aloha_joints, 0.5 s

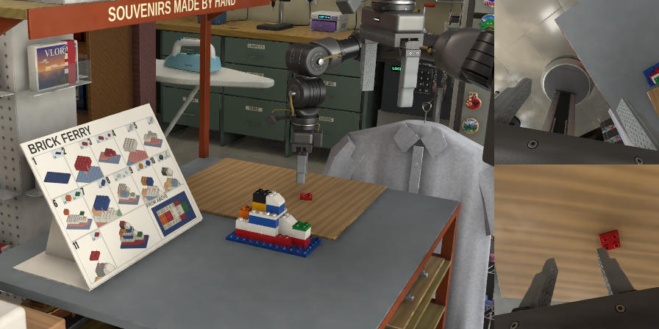R joints 117 89 -128 105 -80 -2 -48, 331 -601 88, 0 1 -100, -44 -90 0, 51. L joints 155 -7 -136 95 -26 60 -159, 457 5 427, 0 0 -100, 0 -100 0, 110. Torso joints 756. Base. Camera 992 965 639, -30 -91 -30, -95 31 3
[2.711, -0.120, -2.367, 1.652, -0.446, 1.054, -2.777, 1.00, 2.047, 1.561, -2.231, 1.840, -1.391, -0.040, -0.840, 0.47, 0.756, 0.000, 0.000, 0.000]

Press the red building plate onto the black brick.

[2.709, -0.120, -2.367, 1.656, -0.446, 1.048, -2.776, 1.00, 1.845, 1.659, -2.101, 1.728, -1.316, -0.063, -1.108, 0.47, 0.757, 0.000, 0.000, 0.000]
